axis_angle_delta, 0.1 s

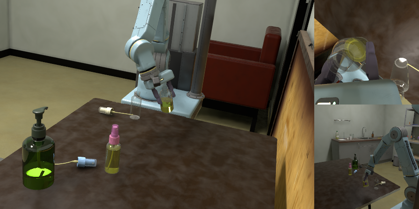R 446 138 108, -5 49 -87, 67 -63 -39, 46. Base. Camera 1699 445 588, -90 -23 -36, -29 95 11

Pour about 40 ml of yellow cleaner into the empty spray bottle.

position: -3.5 -3.7 0.3; rotation: 0.02 0.98 -0.18 5.5; gripper: 4.4
base: 0.0 0.0 0.0
